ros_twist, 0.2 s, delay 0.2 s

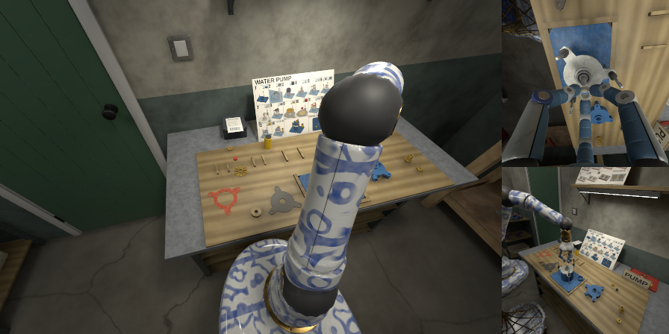R 381 -307 186, 2 0 -100, 81 -58 2, 17, tips 0 -17 147, 13 8 146, -15 8 146. Base. Camera 14 131 705, 62 -17 -77, -26 -97 0

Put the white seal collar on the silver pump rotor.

twist: {linear: {x: -0.002, y: 0.000, z: -0.046}, angular: {x: 0.01, y: 0.03, z: 0.01}}
gripper: {position: 0.002}
thumb: {thumb_x: 0.000, thumb_y: 0.000, thumb_z: 0.000}
index: {index_x: 0.000, index_y: 0.000, index_z: 0.000}
middle: {middle_x: 0.000, middle_y: 0.000, middle_z: 0.000}
cmd_vel: {linear: {x: 0.000, y: 0.000}, angular: {z: 0.00}}
